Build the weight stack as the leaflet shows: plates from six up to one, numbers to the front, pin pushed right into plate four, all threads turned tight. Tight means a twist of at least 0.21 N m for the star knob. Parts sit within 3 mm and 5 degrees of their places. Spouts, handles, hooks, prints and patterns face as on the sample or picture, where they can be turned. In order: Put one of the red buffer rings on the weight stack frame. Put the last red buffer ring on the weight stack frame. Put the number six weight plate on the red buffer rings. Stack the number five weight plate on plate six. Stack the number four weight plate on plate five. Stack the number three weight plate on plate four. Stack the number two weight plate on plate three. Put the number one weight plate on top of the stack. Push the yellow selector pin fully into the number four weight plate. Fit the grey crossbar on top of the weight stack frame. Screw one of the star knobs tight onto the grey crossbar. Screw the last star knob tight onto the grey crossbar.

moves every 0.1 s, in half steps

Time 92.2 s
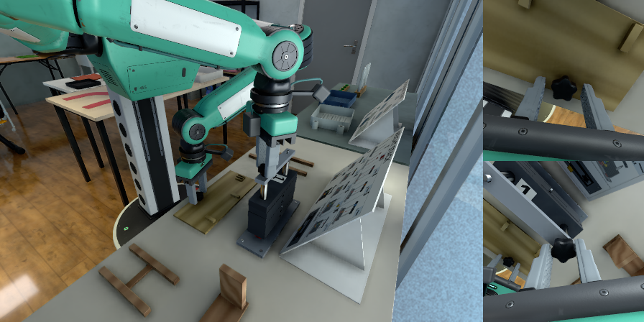C532 R516568347500600499525499403028e429488328 L474612380500600500463500407045e540518432

R499498502500620500500
R499498502500618500500e508486507
R499498502500620500500
R499500502501620498500e507480509
R499500502501620498500
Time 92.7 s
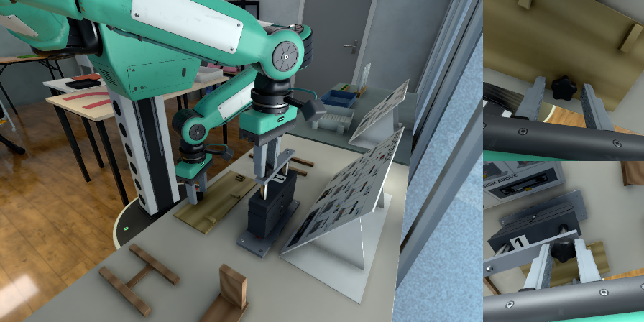C532 R516568347499600499424499435028e430483330 L474612380500600500463500407045e540518432

R499500502500618500500
R499500502500618500500
R499500502501618498500
R499500502501620498500e508478512
R499500502500620500500
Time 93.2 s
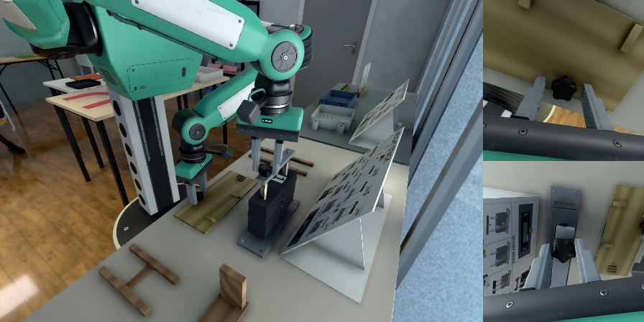C532 R517568347500600500409500540028e431477332 L474612380500600500463500407045e540518432

R499500502500620500500
R497500501500610500500
R497500501500568500500
R497500501500524500500
hold
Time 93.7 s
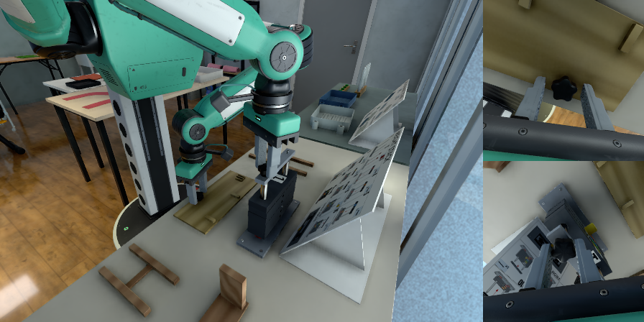C532 R517568347500600500451500587028e433472335 L474612380500600500463500407045e540518432

hold
R499498502500500500500
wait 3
R497498501500450500512
R497500501498400499500
R497500501498380499500
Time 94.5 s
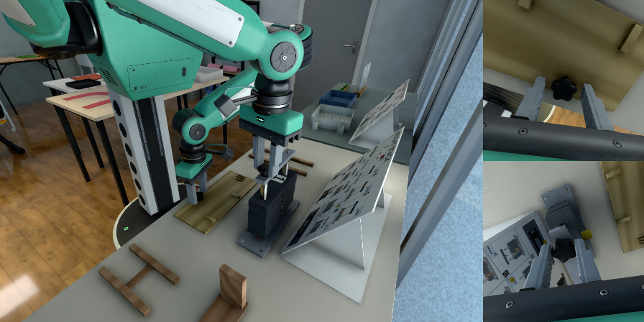C532 R517568347500600500424500565028e432475333 L474612380500600500463500407045e540518432

R497500501500380500500
R499498502498380499500
R499498502498380499500e499524491
R499498502500380500500
R499500502500382500500
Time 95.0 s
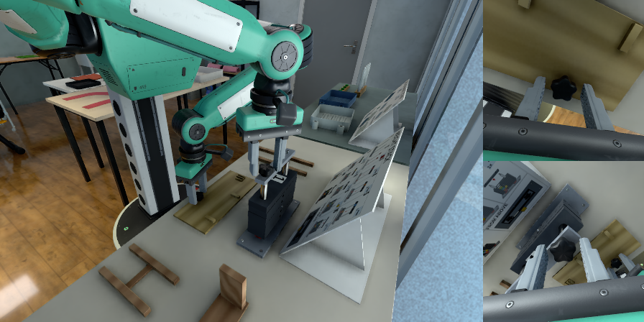C532 R516568347500600500409500459040e430482330 L474612380500600500463500407045e540518432

R499498502500380500500
R499498502498380499500e501518496
R499498502498380499500
R501496503500380500500
R499498502500380500500
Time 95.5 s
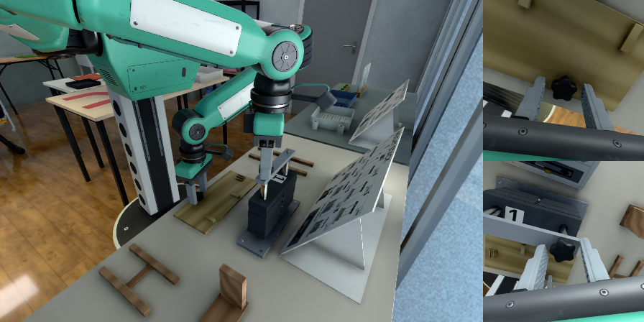C532 R516568347500600499498499400040e429487328 L474612380500600500463500407045e540518432

R499500502500382500500e501518496
R499498502500380500500
R499498504500378500500
R499498504500380500500
R499498502500380500500e503512499
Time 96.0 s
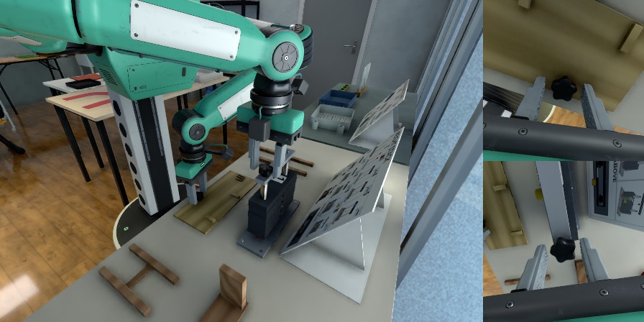C532 R516568347500600500589500454040e428492327 L474612380500600500463500407045e540518432

R499498502500380500500
R501498503498380499500
R499498502498380499500
R499498502500380500500e504514500
R499498502500380500500
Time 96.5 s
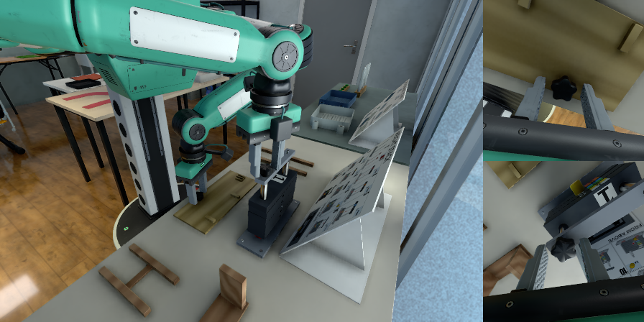C532 R516568347500600500586500551040e427495326 L474612380500600500463500407045e540518432

R499498504500398500480
R499498504500480500500
R501498503500570500500e507492505
R500498500499612502500
R500498500499622502500
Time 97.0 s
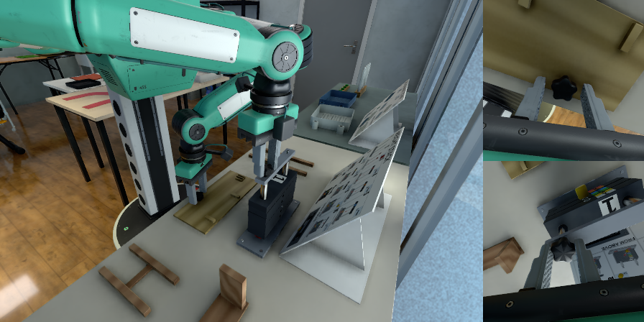C532 R516568347500600500582500558028e428495326 L474612380500600500463500407045e540518432

R500498500500622500492
R500498500498620499500e509488505
R500498500499622502500
R500498500500622500500
R498498499500622500500e504484506
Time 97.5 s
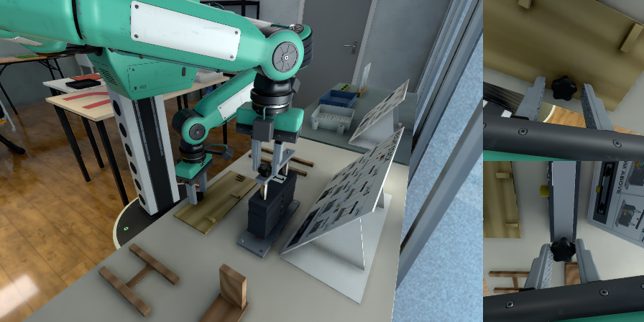C532 R517568347500600500587500451028e428492327 L474612380500600500463500407045e540518432

R498498499500622500500
R498498499500622500500
R497498501500622500500 L499498502
R497498501500622500500
R497498501502622501500e510484508
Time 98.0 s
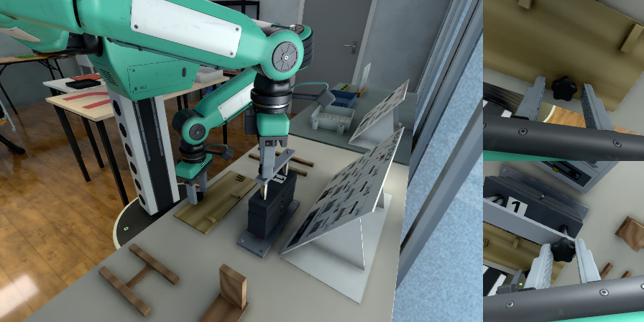C532 R517568347500600499492499400028e429487328 L474612380500600500463500407045e541518432

R497498501502620501500
R499498502500620500500
R499498502500486500500
R499498502500434500500
hold
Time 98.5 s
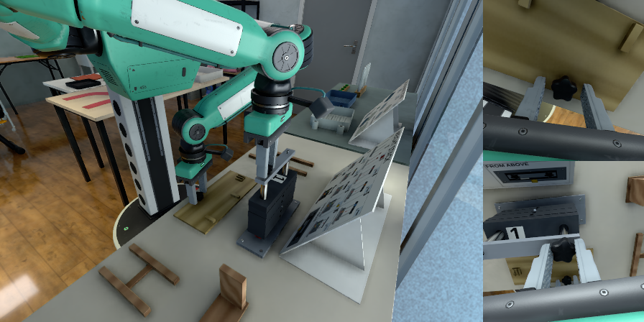C532 R517568347500600499454499411028e429486329 L474612380500600500463500407045e540518432

hold
hold
R499498502500510500500
R499498502500522500500
R499498502500518500500
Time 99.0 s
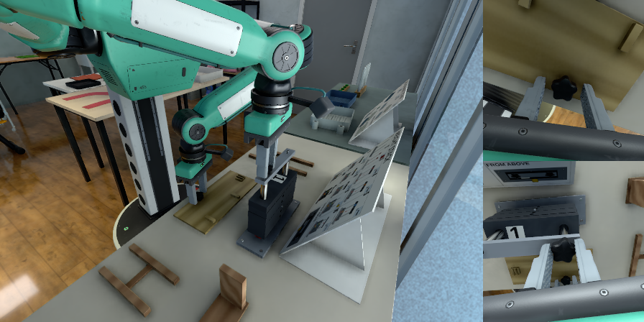C532 R517568347500600499450499413028e429486329 L474612380500600500463500407045e540518432

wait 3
R499498502500504500500
R500498504
hold
hold
R500496504500502500515 L499498502500500500476
